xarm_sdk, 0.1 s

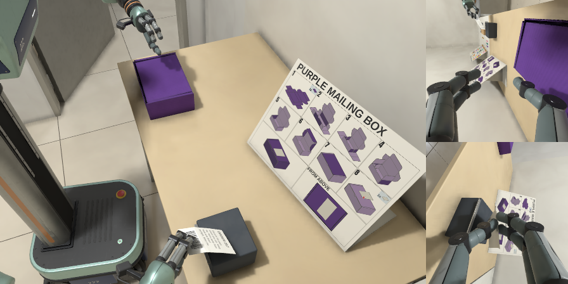R 437 -490 952, 52 78 -35, 19 29 94, 0, tips 0 -6 144, 12 7 146, -12 6 146. L 414 179 995, 39 -87 -32, -4 33 -94, 53, tips 0 35 146, 12 -34 146, -12 -34 147. Base. Camera 450 -796 1623, 10 64 -76, 99 -15 -1
right.set_servo_cartesian([436.9, -490.2, 952.0, 110.2, 0.1, 146.7])
right.set_gripper_position(0)
right.move_thumb(0.0, -6.4, 144.3)
right.move_index(11.5, 6.5, 146.3)
right.move_middle(-11.5, 6.4, 146.3)
left.set_servo_cartesian([414.2, 178.6, 995.1, -108.5, 5.3, -157.7])
left.set_gripper_position(354)
left.move_thumb(0.0, 35.4, 145.7)
left.move_index(11.5, -34.0, 146.4)
left.move_middle(-11.5, -34.4, 146.6)
base.move(0.0, 0.0, 0.0)

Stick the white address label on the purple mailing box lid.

right.set_servo_cartesian([437.1, -488.7, 952.8, 110.2, 0.1, 146.7])
right.move_thumb(0.0, 2.1, 141.0)
right.move_index(11.5, -1.3, 142.8)
right.move_middle(-11.5, -1.3, 142.6)
left.set_servo_cartesian([414.1, 178.4, 995.2, -108.4, 5.3, -157.6])
left.set_gripper_position(351)
left.move_index(11.5, -33.8, 146.4)
left.move_middle(-11.5, -34.5, 146.2)
base.move(0.0, -0.1, 0.0)
